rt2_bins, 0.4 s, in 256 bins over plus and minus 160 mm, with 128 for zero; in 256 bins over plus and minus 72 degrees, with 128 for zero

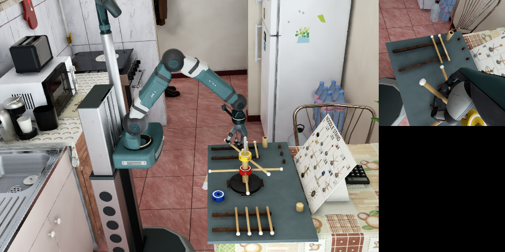R 488 88 174, -52 -30 -80, 69 40 -60, 12, tips 17 28 107, 18 66 108, 6 43 74. Base. Camera 531 -1475 1192, -13 86 -50, 99 11 -8

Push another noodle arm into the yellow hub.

0 140 138 141 128 128 128 224 128 128 128 128 128 128 128 128 128 128 128 128
